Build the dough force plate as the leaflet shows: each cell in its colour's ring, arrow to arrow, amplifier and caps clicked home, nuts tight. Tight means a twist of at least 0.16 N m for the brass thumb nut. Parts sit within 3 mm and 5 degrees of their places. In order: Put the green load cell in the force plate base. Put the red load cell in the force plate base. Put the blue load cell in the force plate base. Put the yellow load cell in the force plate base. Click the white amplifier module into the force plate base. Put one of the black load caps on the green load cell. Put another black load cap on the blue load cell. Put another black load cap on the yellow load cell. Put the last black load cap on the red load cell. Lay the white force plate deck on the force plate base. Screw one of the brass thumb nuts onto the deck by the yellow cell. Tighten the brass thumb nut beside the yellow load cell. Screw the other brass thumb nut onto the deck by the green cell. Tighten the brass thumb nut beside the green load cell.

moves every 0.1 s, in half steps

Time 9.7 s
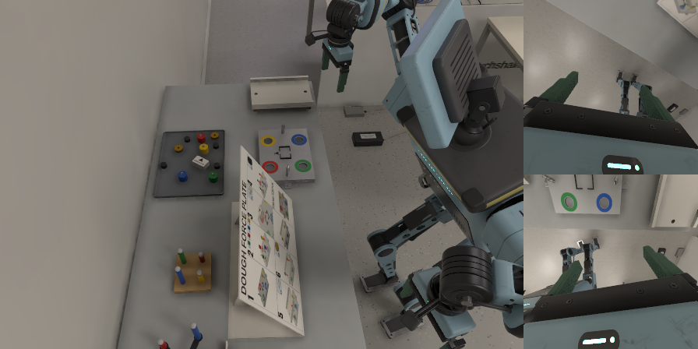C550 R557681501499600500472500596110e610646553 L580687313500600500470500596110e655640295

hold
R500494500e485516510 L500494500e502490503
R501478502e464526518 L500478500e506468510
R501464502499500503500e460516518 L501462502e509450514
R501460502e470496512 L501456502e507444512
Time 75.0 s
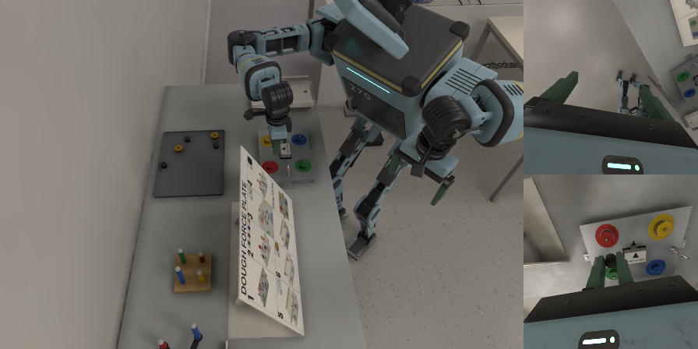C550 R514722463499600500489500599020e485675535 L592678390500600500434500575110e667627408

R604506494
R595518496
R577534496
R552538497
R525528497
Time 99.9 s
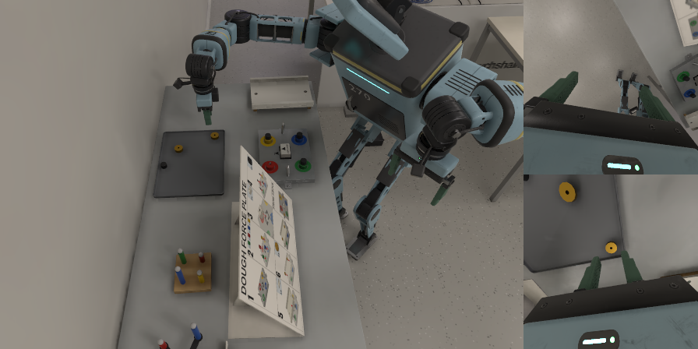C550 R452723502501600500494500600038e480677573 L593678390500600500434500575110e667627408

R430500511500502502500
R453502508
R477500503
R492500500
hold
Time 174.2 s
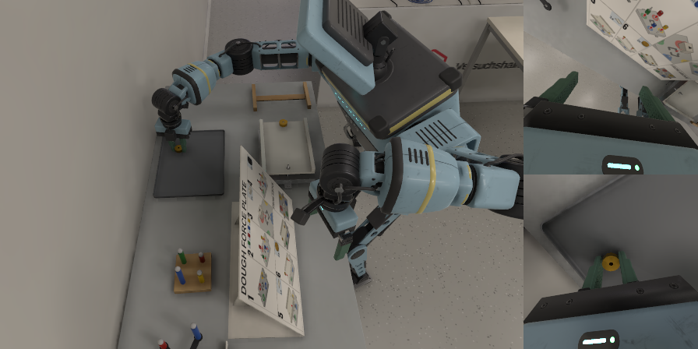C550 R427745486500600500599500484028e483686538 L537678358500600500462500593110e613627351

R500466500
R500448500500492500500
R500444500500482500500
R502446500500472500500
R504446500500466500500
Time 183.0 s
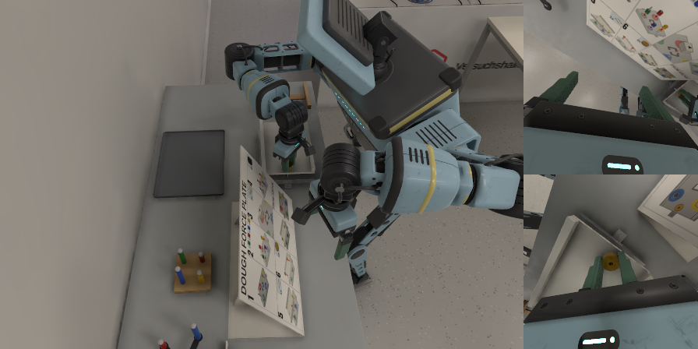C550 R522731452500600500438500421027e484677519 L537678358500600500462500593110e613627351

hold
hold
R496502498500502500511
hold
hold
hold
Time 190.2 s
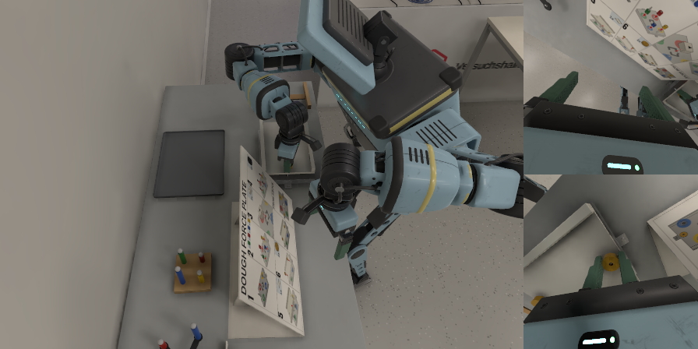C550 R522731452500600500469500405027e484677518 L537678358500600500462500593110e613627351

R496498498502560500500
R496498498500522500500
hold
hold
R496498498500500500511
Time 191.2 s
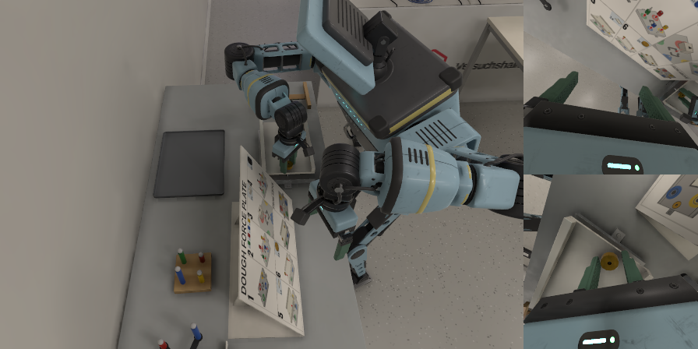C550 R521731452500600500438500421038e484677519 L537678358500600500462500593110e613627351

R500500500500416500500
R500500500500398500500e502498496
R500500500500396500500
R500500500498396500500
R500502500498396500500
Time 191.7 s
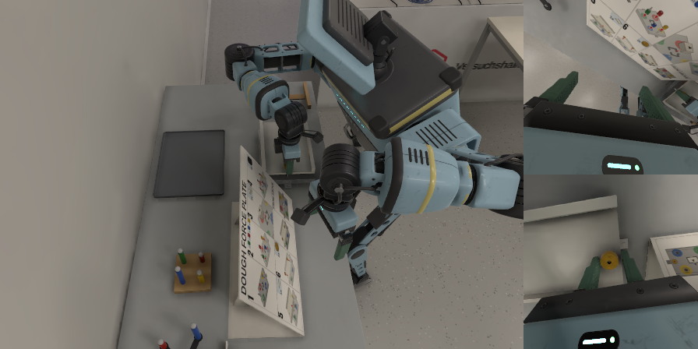C550 R521731451500600501522501403038e484678518 L537678358500600500462500593110e613627351

R500500500498396500500
R500500500500396500500
R500500500500396500500e498496502
R500500500500396500500
R500500500498396500500
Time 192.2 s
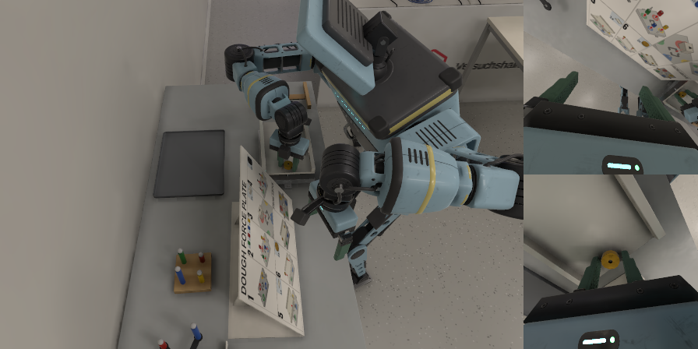C550 R521731452500600501593501464038e484678518 L537678358500600500462500593110e613627351

R500500500498396500500
R500500502500396500500
R500500500500396500500
R500500498500396500500e500498500
R500500500500396500500
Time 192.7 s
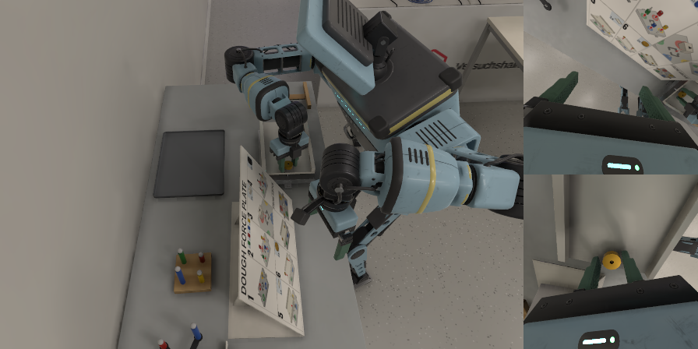C550 R521731452499600501582500558038e484680518 L537678358500600500462500593110e613627351

R500500500500394498500
R500500500500396498500
R500500500498396500500
R500500500498396500500
R500500500500396500500e498496502
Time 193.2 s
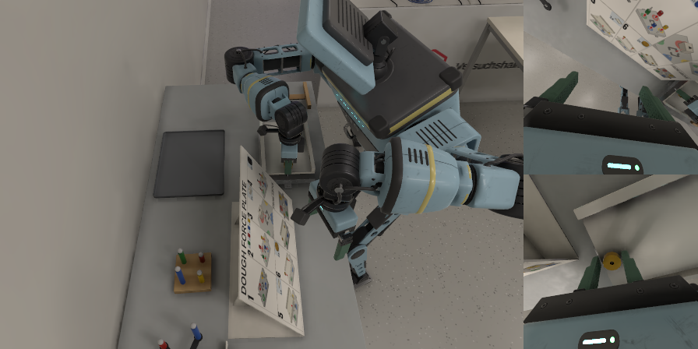C550 R521731452500600500507500600038e484681518 L537678358500600500462500593110e613626351

R500500500500396500500
R500500500500396500500
R500500500500396500500
R500500500498396500500
R500500500498396500500
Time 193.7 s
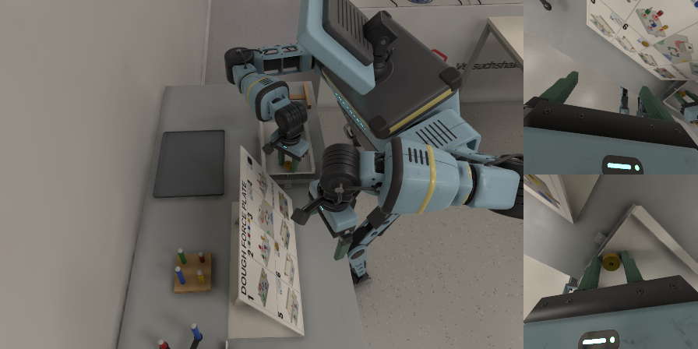C550 R521731452500600500415500553038e484681518 L537678358500600500462500593110e613627351

R500500500500396500500e498496502
R500500500500402500500
R500500500500438500500
R500500500
hold
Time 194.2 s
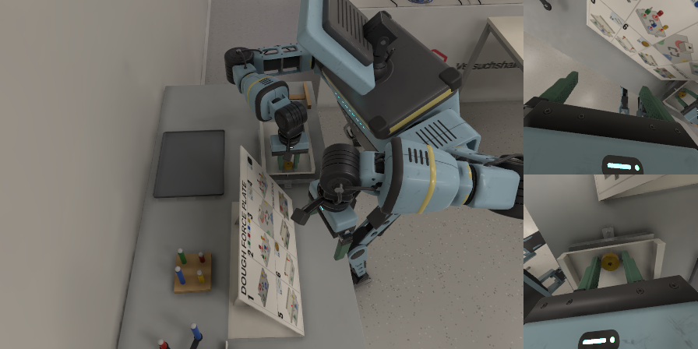C550 R521731452500600501401500490038e484681518 L537678358500600500462500593110e613627351

R500500500500500500462
hold
hold
hold
hold
hold
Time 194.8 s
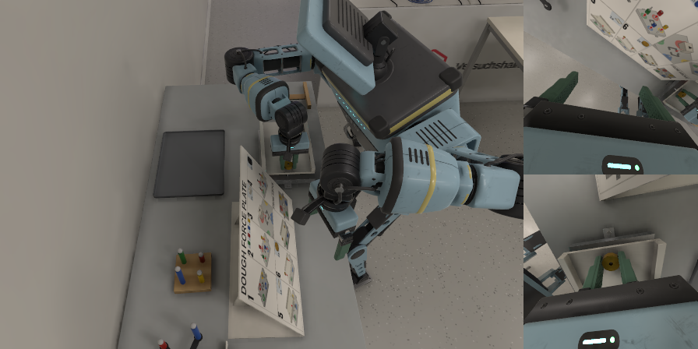C550 R522731452500600501401500489027e484681518 L537678358500600500462500593110e613627351

R498500500500544502500
R498500500500588502500
R498500500500604500500
R498500500502604500500e500494500
R500500500502604500500
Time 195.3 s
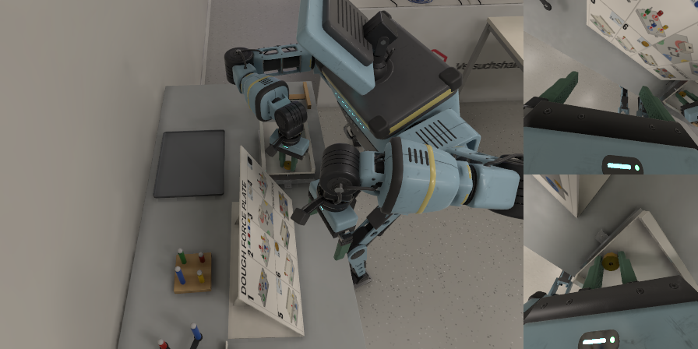C550 R521731452500600500418500557027e484681518 L537678358500600500462500593110e613627351

R500500500502604500500
R500500500502604500500
R502500498502606500500
R502500498502606500500
R502500498502604500500e500492498
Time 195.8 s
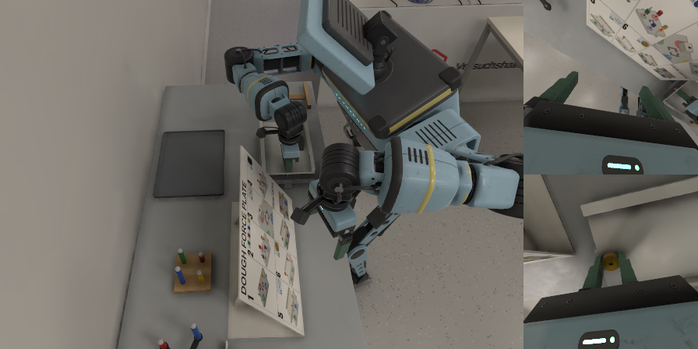C550 R521731452500600500502500600027e484681519 L537678358500600500462500593110e613627351

R502500496500604500500
R502500496502604500500
R502500496502604500500
R501500494500604500500
R501498494500606500500e502492496
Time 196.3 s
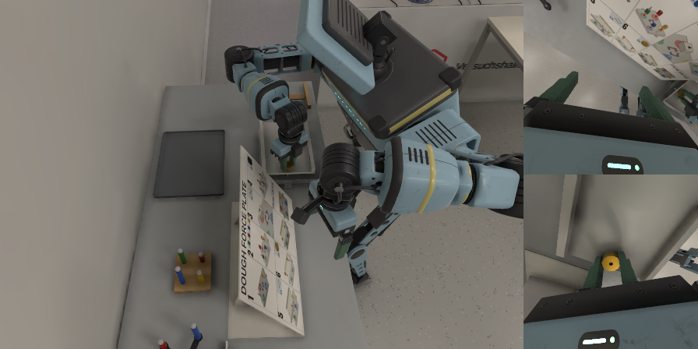C550 R521731452500600501584500554027e484680519 L537678358500600500462500593110e613627351

R501498494500604500500
R499498494500604500500
R499498492500604500500
R499498492500606500500
R497498492500606500500e500492498
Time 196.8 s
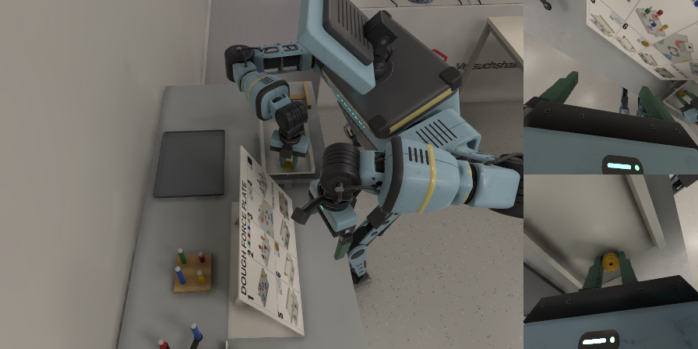C550 R522731452500600501592500460027e484679519 L537678358500600500462500593110e613627351

R497498492500604500500e502490496
R497498494500604502500e502492496
R495498495500604502500
R495498495500604502500
R495498495500606502500
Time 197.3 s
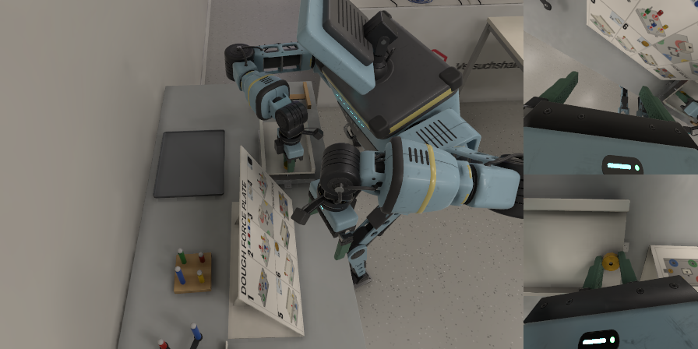C550 R522731452500600500518500402027e484678519 L537678358500600500462500593110e613627351

R496498496502606502500
R496498496502606502500e500488498
R496498496502596502500
R496498498502560500500
R496498498500522500500
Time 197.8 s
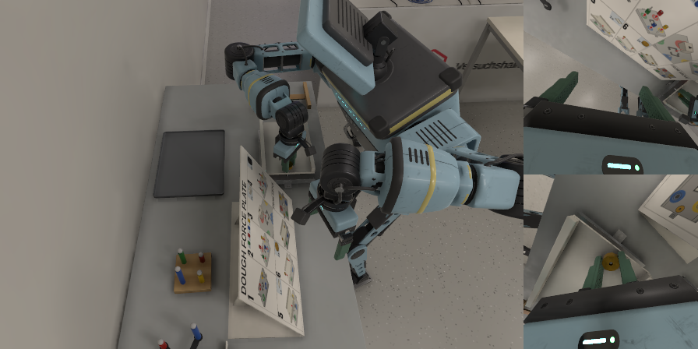C550 R522731452500600500439500421027e484677519 L537678358500600500462500593110e613627351

hold
hold
R496498498500500500511
hold
hold
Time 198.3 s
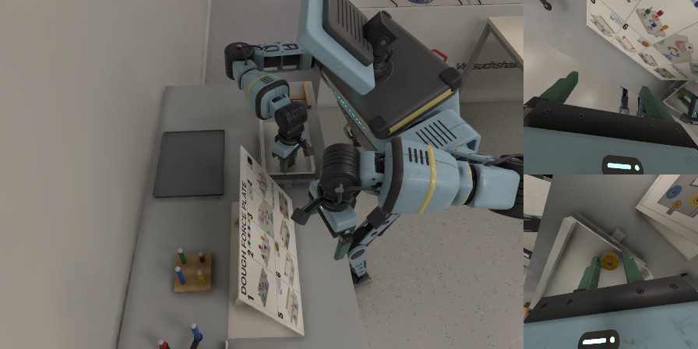C550 R521731452500600500437500423038e484677519 L537678358500600500462500593110e613627351

hold
R500500500500492500500
R500500500500456500500
R500500500500418500500
R500500500500400500500
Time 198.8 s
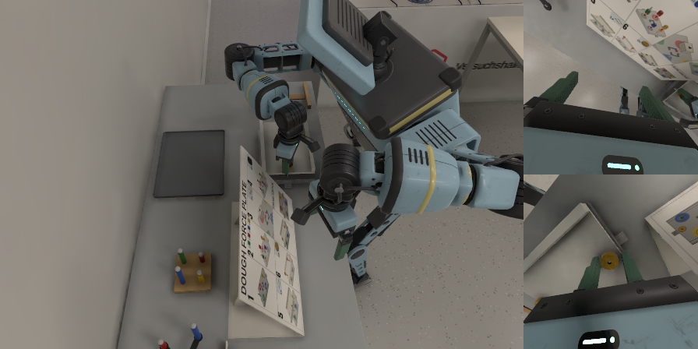C550 R521731452500600501473501404038e484678519 L537678358500600500462500593110e613627351

R500500500500396500500e502498496
R500500500498394500500
R500500500498394500500
R500500500498396500500
R500500500500396500500
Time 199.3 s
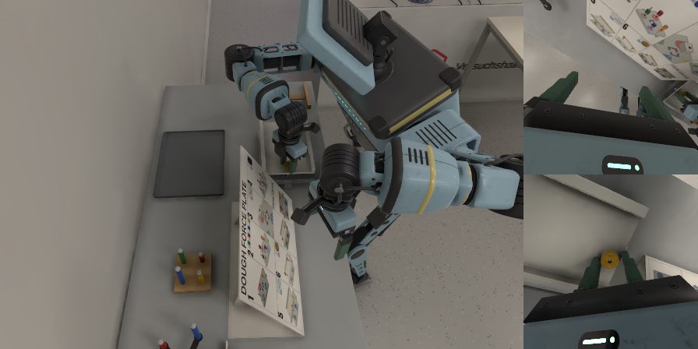C550 R521731452500600500558500418038e484678518 L537678358500600500462500593110e613627351

R500500500500396500500e500500500
R502500500498396500500
R500500500498396500500
R500502500500396500500
R500500500500396500500
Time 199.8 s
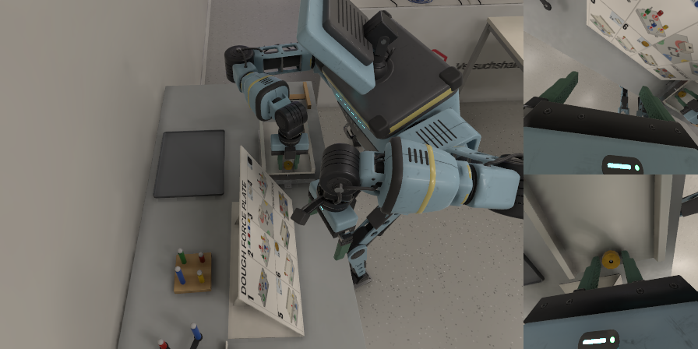C550 R521731452500600501600500503038e484679518 L537678358500600500462500593110e613626351

R500500500500396500500e498498502
R500500500500396500500
R500500500500396500500
R500498500498396498500
R500500500498396498500
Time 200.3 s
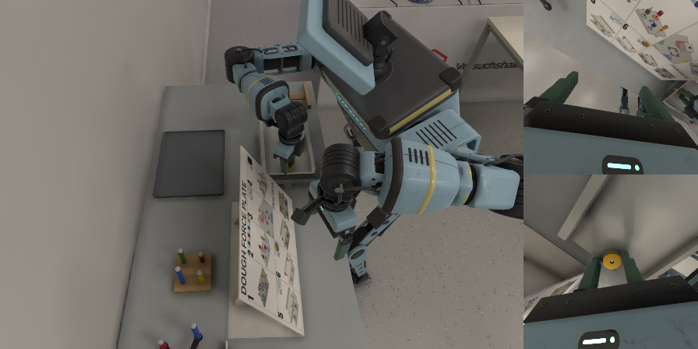C550 R521731452500600500545500589038e484680518 L537678358500600500462500593110e613627351

R500500500500396500500e498498502
R500500500500396500500
R500500500500396500500
R500500500500394500500
R500500500498396500500
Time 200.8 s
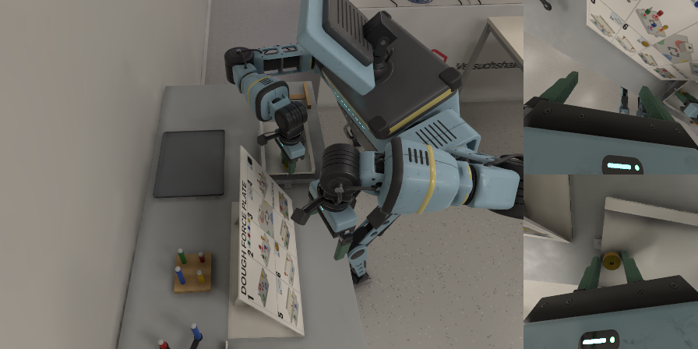C550 R521731452500600501450499587038e484681518 L537678358500600500462500593110e613627351

R500500500498396500500e500498502
R500500500500396500500
R500500500500396500500
R500502500500396500500
R500500500500404500500
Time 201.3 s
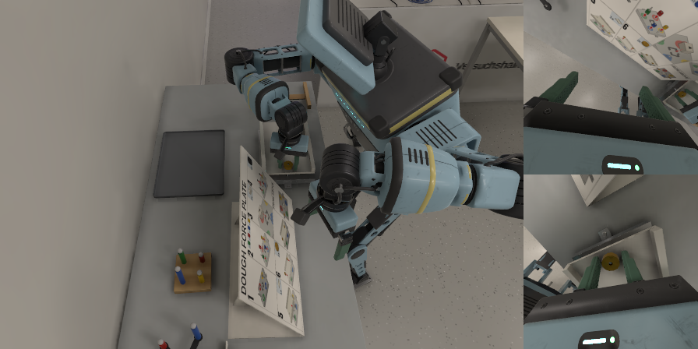C550 R521731452500600501400500508038e484681518 L537678358500600500462500593110e613627351

R500500500500438500500
hold
hold
R500500500500500500462
hold
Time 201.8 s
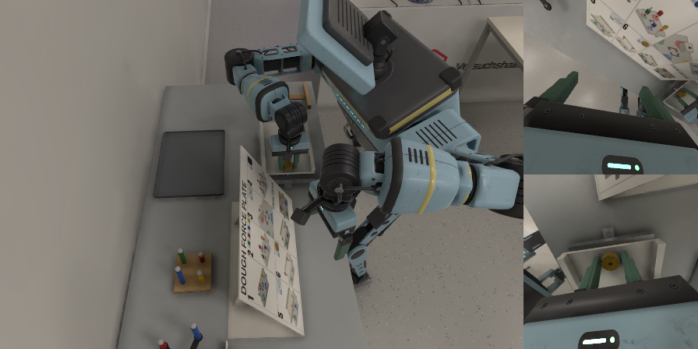C550 R522731452500600501401500489029e484682518 L537678358500600500462500593110e613627351

hold
hold
hold
hold
R498500500500544500500e498492504
R498500500500588500500
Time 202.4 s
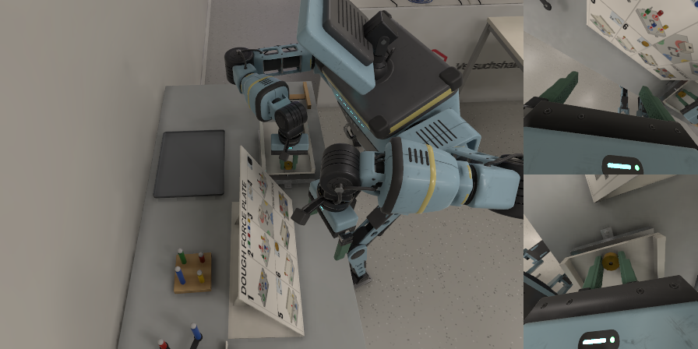C550 R522731452500600501401500511027e484681518 L537678358500600500462500593110e613627351

R498500500500604502500
R498498500500606502500
R500498500500606500500
R500498498502604500500
R500498498502604500500e500492498
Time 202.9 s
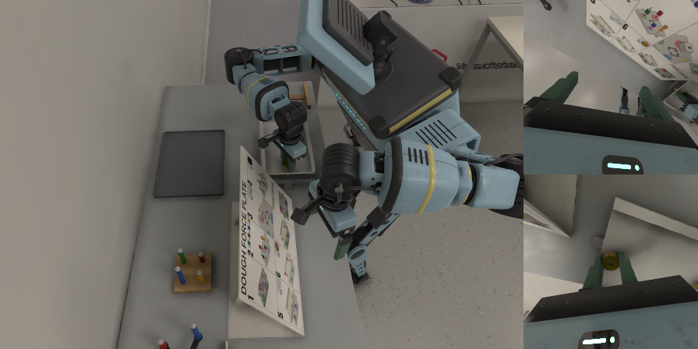C550 R521731452500600501455500589027e484681519 L537678358500600500462500593110e613627351

R500498498500604500500
R502498498500604500500
R502498498502604500500
R502498496502604500500
R502498496502604500500e500492498
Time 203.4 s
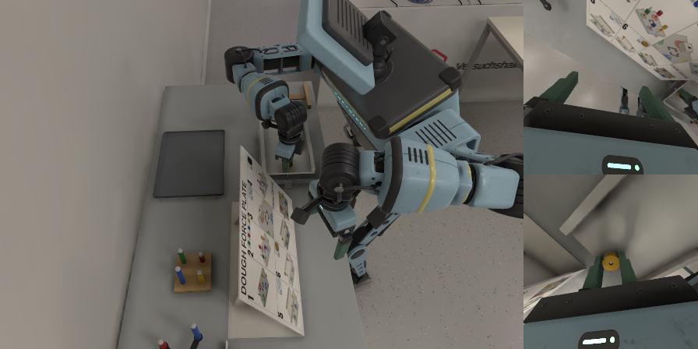C550 R521731452500600500549500587027e484681519 L537678358500600500462500593110e613627351

R502498496502604500500
R502498496500604500500
R501498494500604500500
R499498494500604500500
R499498494500606500500e500492498
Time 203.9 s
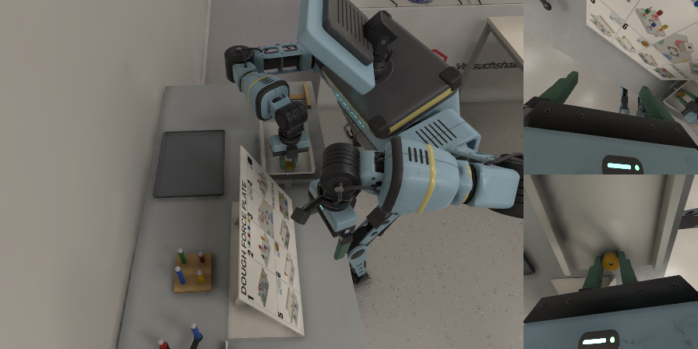C550 R522731452500600501600500508027e484680519 L537678358500600500462500593110e613627351

R499498494500606500500
R499498494500604500500
R497498494500604500500
R497498494500604500500
R497498494500606500500e500490500
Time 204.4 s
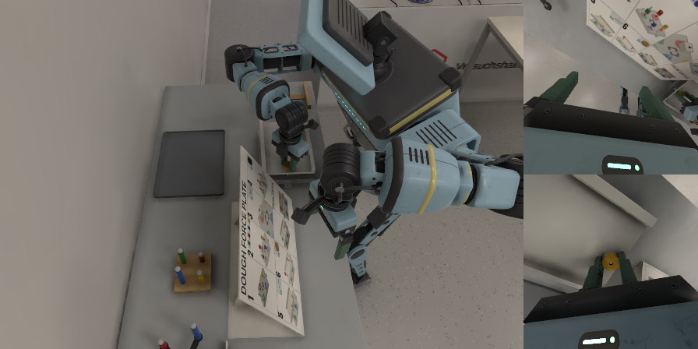C550 R522731452500600500562500422027e484679519 L537678358500600500462500593110e613627351

R497498494500606500500
R495498495502604500500
R495498495502604500500
R496498496500606502500
R496498496500606502500
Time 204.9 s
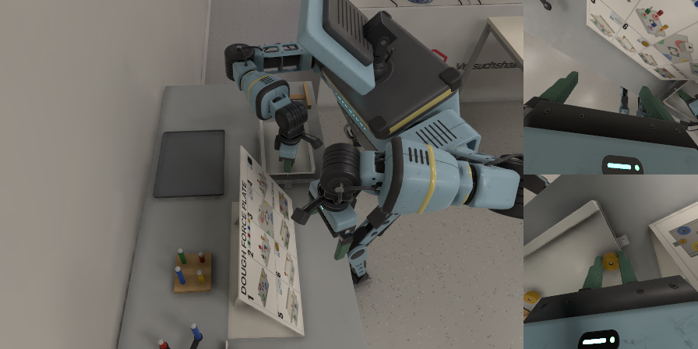C550 R522731452500600500469500405027e484678519 L537678358500600500462500593110e613627351

R496498496502596502500e502488496
R496498498502560502500
R496498498
R496498498500504500500
hold
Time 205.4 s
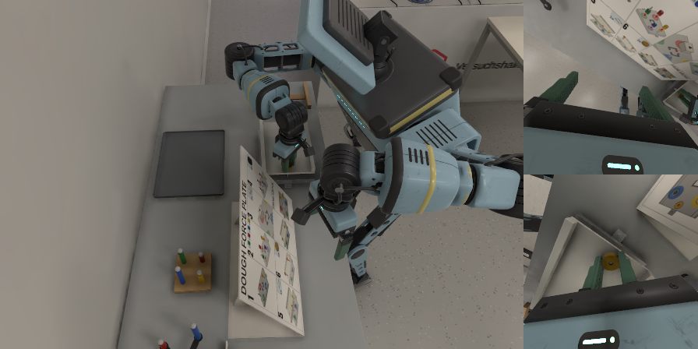C550 R522731452500600500437500423027e484677519 L537678358500600500462500593110e613626351

R496498498500500500511
hold
hold
hold
R502500500502492500500
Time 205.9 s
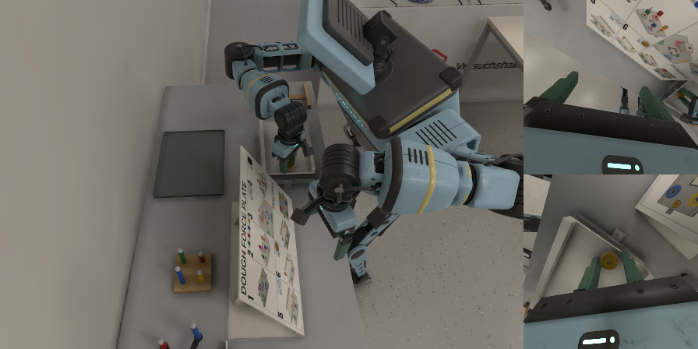C550 R521731452500600500437500422038e484677519 L537678358500600500462500593110e613626351

R502500500500456500500
R500500500500418500500
R498500500500400500500
R500500500498396500500
R500500500498394500500
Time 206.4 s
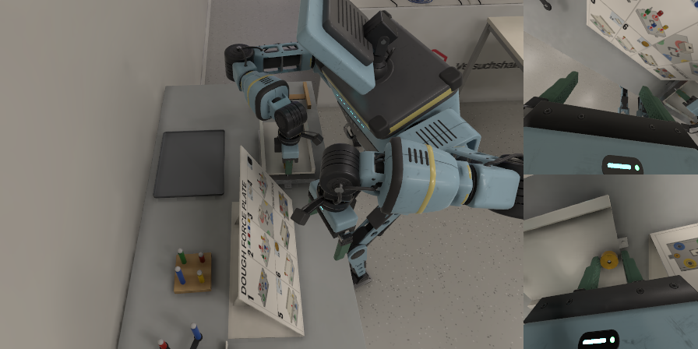C550 R521731452500600500513500401038e484678518 L537678358500600500462500593110e613626351

R500500500500396500500e498498502
R500500500500396500500
R500500500498396500500
R502500500498396500500
R500500500500394500500
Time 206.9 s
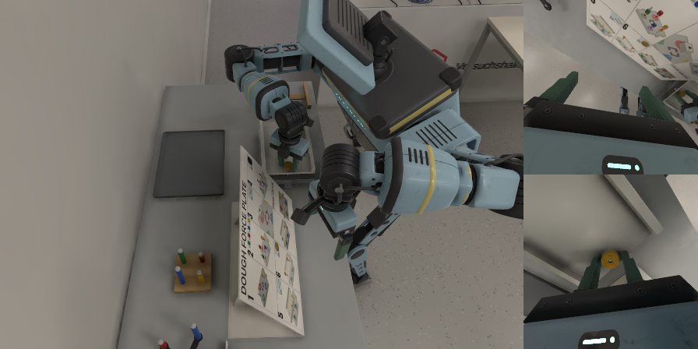C550 R522731452500600500589501455038e484679518 L537678358500600500462500593110e613627351

R500500500500394500500e498498502
R500500500500396500500
R500500500498396500500
R500500500498396498500
R500500500500396500500
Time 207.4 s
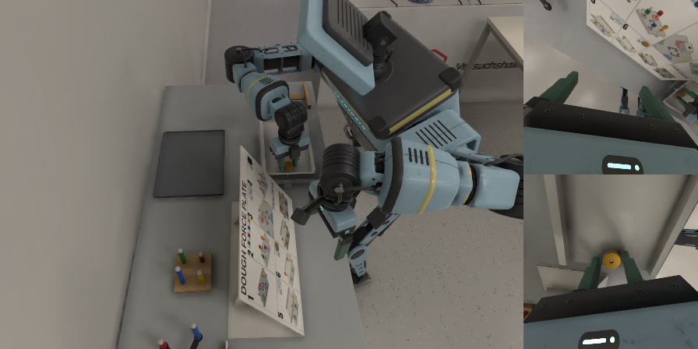C550 R521731452500600500587500550038e484680519 L537678358500600500462500593110e613627351

R500500500500396500500
R500500500500396500500e500496500
R500500500500398500500
R500500500500396500500
R500500500498396500500
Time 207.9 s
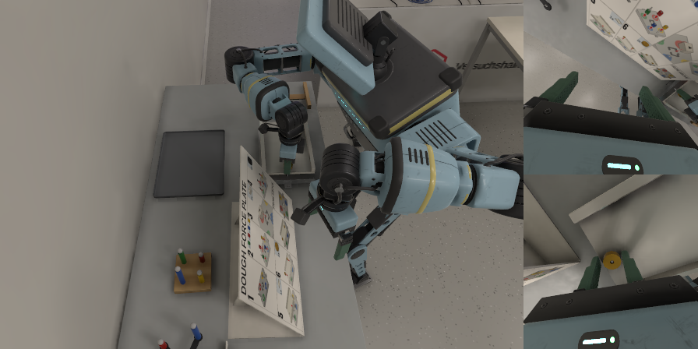C550 R521731451500600501507499600038e484680518 L537678358500600500462500593110e613627351

R500500500498396500500
R500500500500396500500
R500500500500396500500e500496500
R500500500500402500500
R500500500500438500500
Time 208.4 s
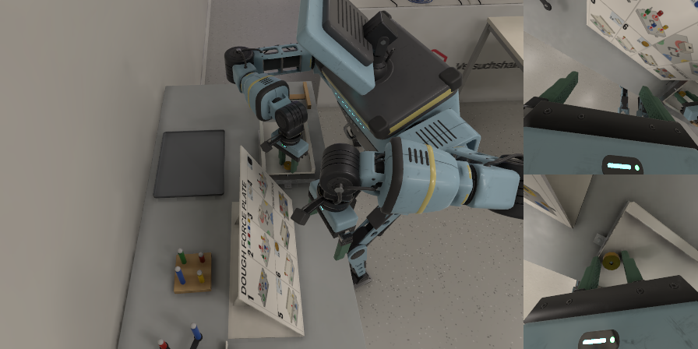C550 R522731452500600500425499566038e484680518 L537678358500600500462500593110e613627351

hold
hold
R500500500500500500462
hold
hold
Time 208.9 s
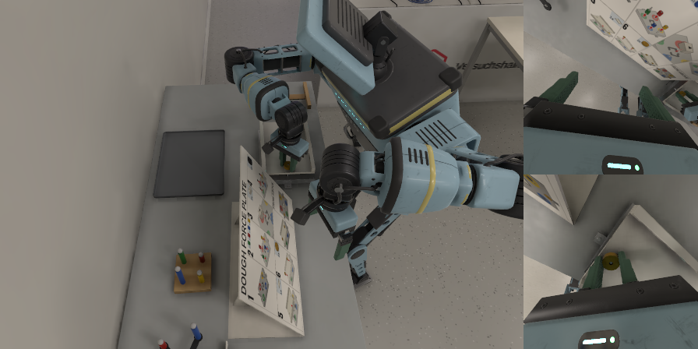C550 R521731452500600500422500563028e484681518 L537678358500600500462500593110e613627351

hold
hold
hold
R500500500500544500500
R500500500500590500500
R502500500500606500500
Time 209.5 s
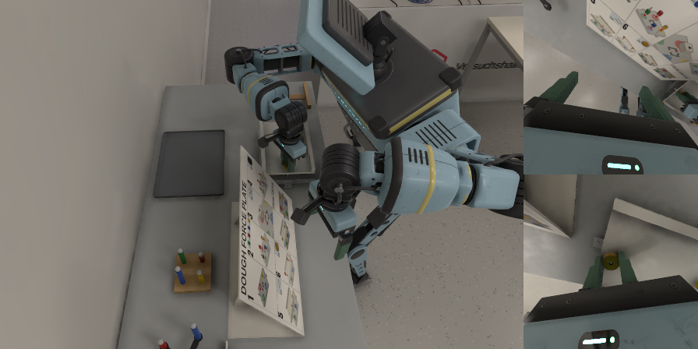C550 R521731452499600500456499590027e484681518 L537678358500600500462500593110e613627351

R502500498500606500500e498494502
R502500498502606500500
R502500498502608500500
R502500496500608500500
R502500496500606500500
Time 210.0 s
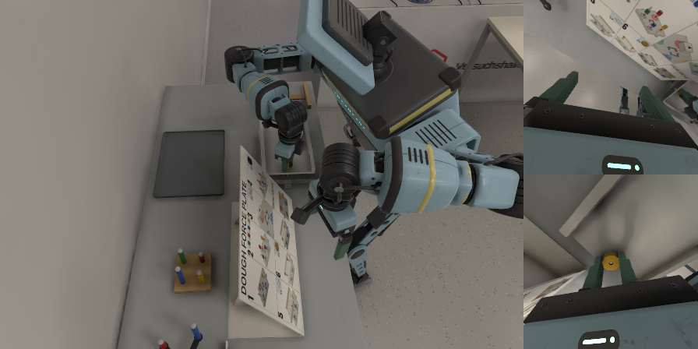C550 R521731452499600501551500586027e484680519 L537678358500600500462500593110e613627351

R502500496500608500500
R501500494500608500500e502492496
R501500494500606500500
R501500494500606500500
R499500492500608500500
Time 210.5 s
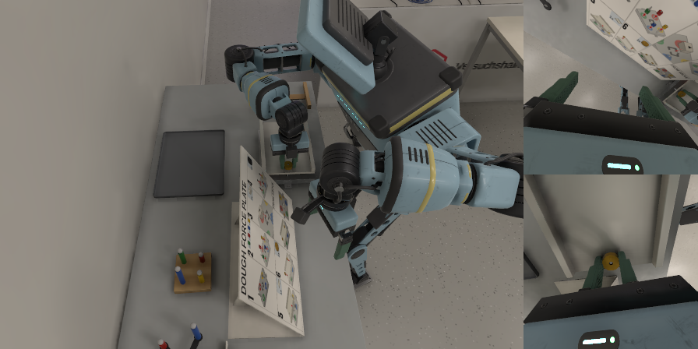C550 R522731453500600501600500503027e484679519 L537678358500600500462500593110e613627351

R499500492500608500500
R499500492500608500500e500492498
R497500492498608500500
R497500492500608500500
R495500493500606502500
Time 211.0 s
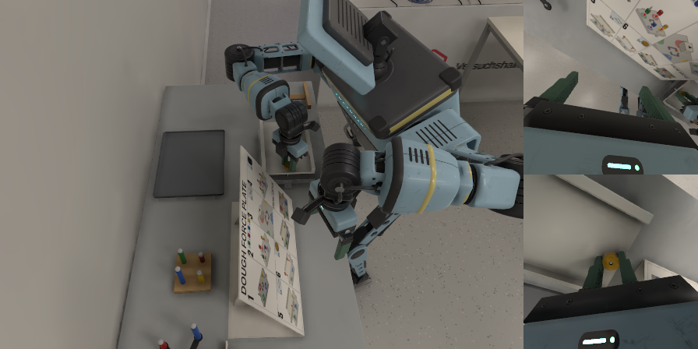C550 R522731452501600501556501417028e484678519 L537678358500600500462500593110e613627351

R495500495500608502500
R495500495500610502500
R500500496500610500500e500490500
R502498496500602500500
R502498496500564500500
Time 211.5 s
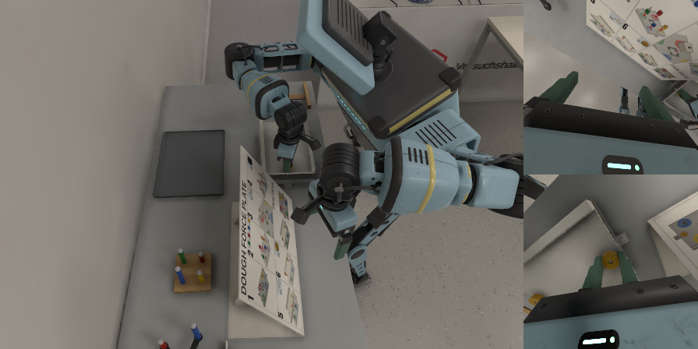C550 R522731452500600501466501406029e484677519 L537678358500600500462500593110e613627351

hold
hold
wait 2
R498498496500502502514
hold
R500500498500502500500
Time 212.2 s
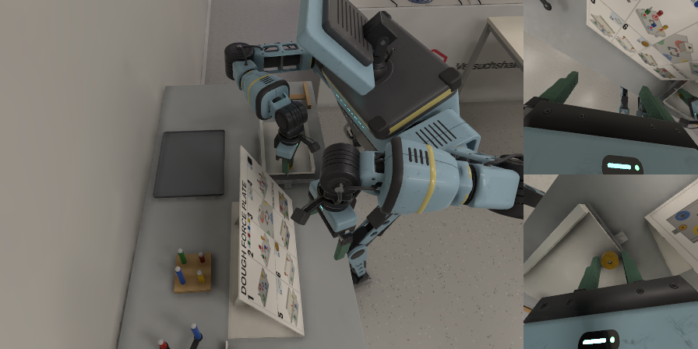C550 R521731452500600501462501408042e484677518 L537678358500600500462500593110e613627351

R500500500
hold
hold
hold
R500478500
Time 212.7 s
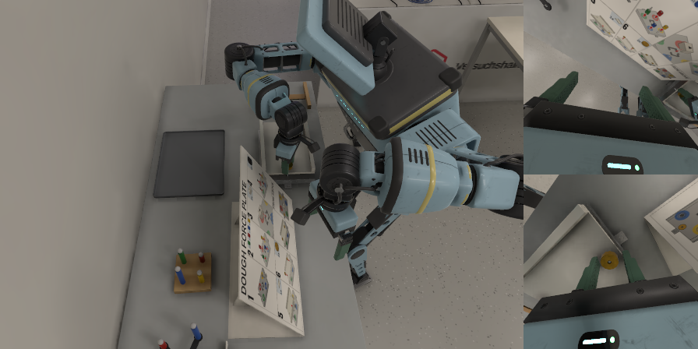C550 R521731452500600501461501408042e484677518 L537678358500600500462500593110e613627351

R498452502
R492426515
R485412530
R476414549
R467424564
